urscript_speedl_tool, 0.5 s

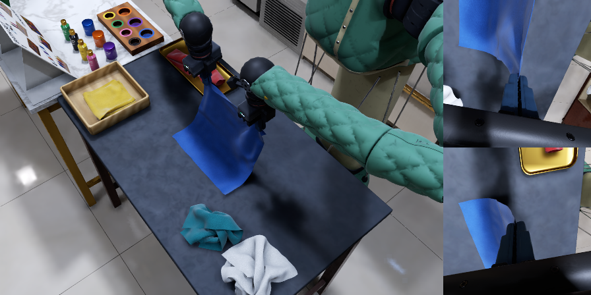R -44 910 913, 11 99 8, 74 -13 66, 2. L 110 888 714, 10 99 8, 79 -13 61, 2. Base. Camera 1104, 0 81 58, 100 0 0

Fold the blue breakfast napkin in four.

speedl(in_tool([-0.005, 0.079, 0.096, -0.11, 0.00, -0.09]), a=5) # right
rq_move(249) # right
speedl(in_tool([-0.001, 0.079, 0.094, -0.12, 0.00, 0.00]), a=5) # left
rq_move(247) # left
set_base([0.000, 0.000, 0.000])
